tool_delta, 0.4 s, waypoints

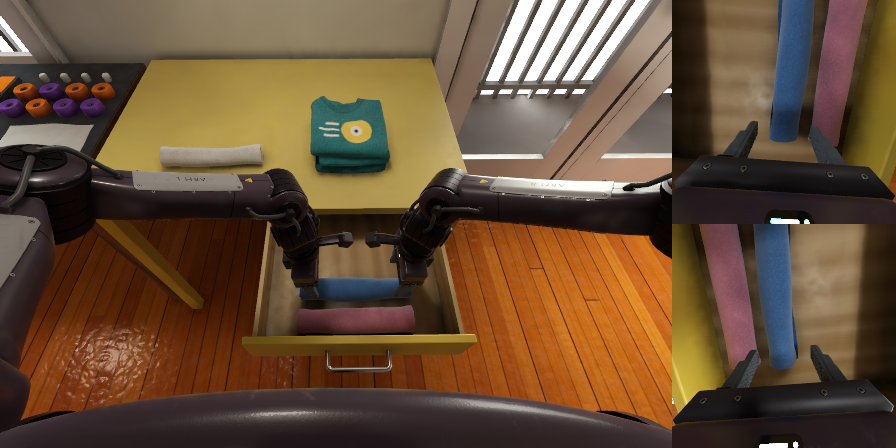R 141 683 312, -10 99 0, -2 0 100, 74. L -52 682 308, 11 99 0, 2 0 -100, 74. Base. Head 0 56. Camera 1420, 0 83 55, 100 0 0

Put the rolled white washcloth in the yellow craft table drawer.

R505504480500500500503 L500495480500500500503
